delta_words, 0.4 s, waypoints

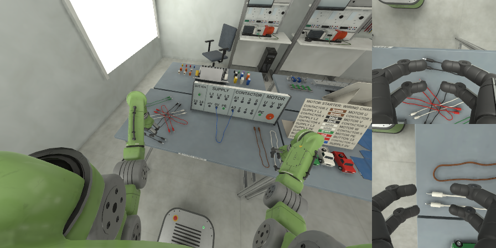R 536 715 295, 0 100 0, 17 0 99, 46, tips 19 -31 131, 18 30 131, -18 31 131, -18 -31 131. L -220 607 432, 0 100 0, -97 0 25, 19, tips 19 17 131, 18 -18 130, -18 -18 130, -18 18 130. Base. Head 14 50. Camera 1649, 0 77 64, 100 0 0

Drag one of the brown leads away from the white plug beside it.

R left 23 down 37 away 5 tipaway 1 tipleft 9 close 13t500509500i500494500m500495500r500507500 L right 0 tipaway 0 open 1t500499501i500499500m500500500r500500500 B500500500
